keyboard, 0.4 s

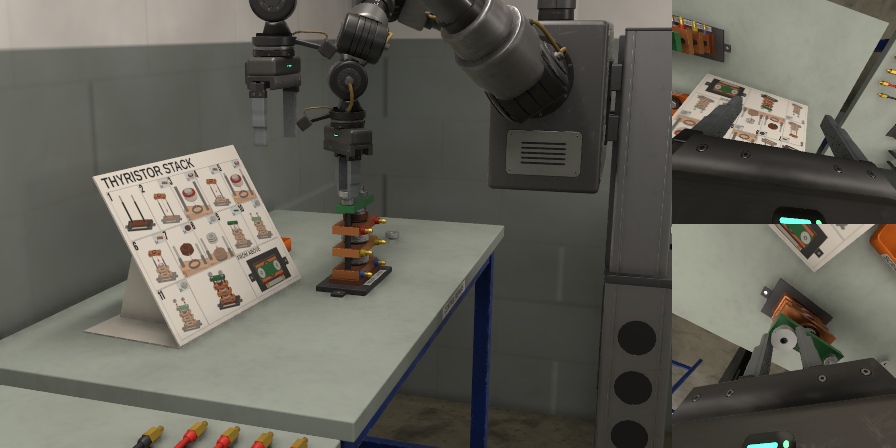R 21 296 1604, 0 100 0, -46 0 89, 33. L -96 159 1365, 0 100 0, -32 0 -95, 110. Base. Camera 487, 0 22 98, 100 0 0

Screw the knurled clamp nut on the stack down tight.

R> e46 x6
